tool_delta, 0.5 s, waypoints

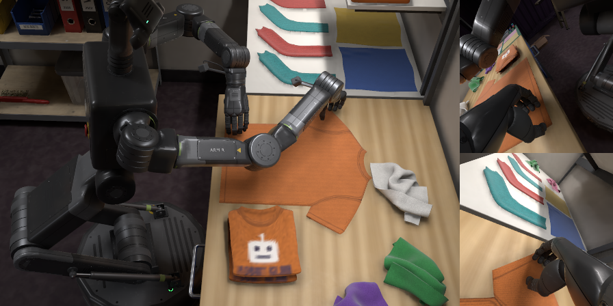R 313 1193 1287, 1 100 0, 39 0 92, 36, tips 15 21 124, 21 72 126, 4 73 125, -12 73 122, -28 75 109. L 0 1193 1221, 0 100 -1, 1 1 100, 34, tips 15 -23 124, 21 -71 125, 4 -72 125, -12 -72 122, -28 -74 110. Base. Camera 2009, 0 74 68, 100 0 0

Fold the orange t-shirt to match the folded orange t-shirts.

R500496505501501500488t499505500i500492500m500493500r500493500l500493500 L500497503499500500489t500494500i500506500m500507500r500507500l500508500 B501500500
